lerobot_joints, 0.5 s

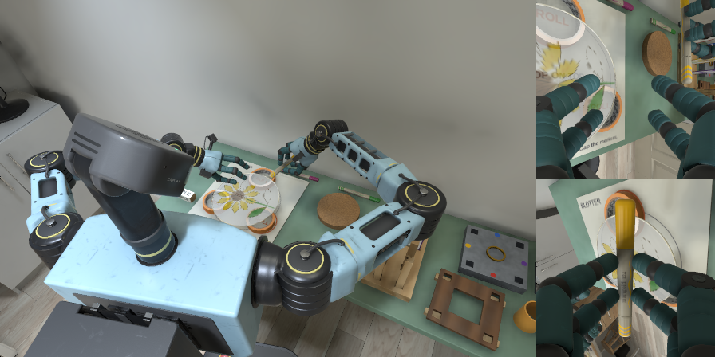R joints 80 51 -84 94 -75 54 -25, 551 -114 181, 20 60 -77, -42 -66 -62, 10, tips 19 -13 131, 19 13 131, -19 13 131, -19 -14 131. L joints 83 51 -95 110 -81 35 -48, 494 32 174, 23 -71 -67, -23 -71 67, 44, tips 19 30 131, 19 -30 131, -19 -30 131, -19 30 131. Torso joints 710. Base. Camera -179 -281 923, 65 21 -73, 20 -97 -10
{"right_j1.pos": 79.5, "right_j2.pos": 51.1, "right_j3.pos": -84.1, "right_j4.pos": 94.2, "right_j5.pos": -75.0, "right_j6.pos": 54.5, "right_j7.pos": -25.2, "right_grip.pos": 9, "right_thumb_x.pos": 18.6, "right_thumb_y.pos": -13.4, "right_thumb_z.pos": 130.5, "right_index_x.pos": 18.6, "right_index_y.pos": 13.2, "right_index_z.pos": 130.6, "right_middle_x.pos": -18.6, "right_middle_y.pos": 12.6, "right_middle_z.pos": 130.9, "right_ring_x.pos": -18.6, "right_ring_y.pos": -13.7, "right_ring_z.pos": 130.7, "left_j1.pos": 83.0, "left_j2.pos": 51.2, "left_j3.pos": -95.2, "left_j4.pos": 109.6, "left_j5.pos": -81.4, "left_j6.pos": 34.9, "left_j7.pos": -48.0, "left_grip.pos": 39, "left_thumb_x.pos": 18.5, "left_thumb_y.pos": 29.9, "left_thumb_z.pos": 130.9, "left_index_x.pos": 18.6, "left_index_y.pos": -30.0, "left_index_z.pos": 131.2, "left_middle_x.pos": -18.6, "left_middle_y.pos": -29.8, "left_middle_z.pos": 131.0, "left_ring_x.pos": -18.6, "left_ring_y.pos": 30.0, "left_ring_z.pos": 130.9, "t1.pos": 709.9, "forward.pos": 0.0, "left.pos": 0.0, "turn_left.pos": 0.0}

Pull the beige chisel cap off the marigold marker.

{"right_j1.pos": 74.9, "right_j2.pos": 37.8, "right_j3.pos": -81.0, "right_j4.pos": 87.1, "right_j5.pos": -78.7, "right_j6.pos": 46.3, "right_j7.pos": -54.9, "right_grip.pos": 0, "right_thumb_x.pos": 18.6, "right_thumb_y.pos": -8.4, "right_thumb_z.pos": 128.7, "right_index_x.pos": 18.6, "right_index_y.pos": 4.6, "right_index_z.pos": 127.4, "right_middle_x.pos": -18.6, "right_middle_y.pos": 3.7, "right_middle_z.pos": 127.2, "right_ring_x.pos": -18.6, "right_ring_y.pos": -4.6, "right_ring_z.pos": 127.0, "left_j1.pos": 82.6, "left_j2.pos": 50.5, "left_j3.pos": -95.4, "left_j4.pos": 109.0, "left_j5.pos": -81.7, "left_j6.pos": 34.5, "left_j7.pos": -47.9, "left_grip.pos": 39, "left_thumb_x.pos": 18.5, "left_thumb_y.pos": 30.1, "left_thumb_z.pos": 130.9, "left_index_x.pos": 18.6, "left_index_y.pos": -29.7, "left_index_z.pos": 131.3, "left_middle_x.pos": -18.6, "left_middle_y.pos": -30.2, "left_middle_z.pos": 131.1, "left_ring_x.pos": -18.6, "left_ring_y.pos": 30.4, "left_ring_z.pos": 130.9, "t1.pos": 709.9, "forward.pos": 0.2, "left.pos": 0.1, "turn_left.pos": 0.0}
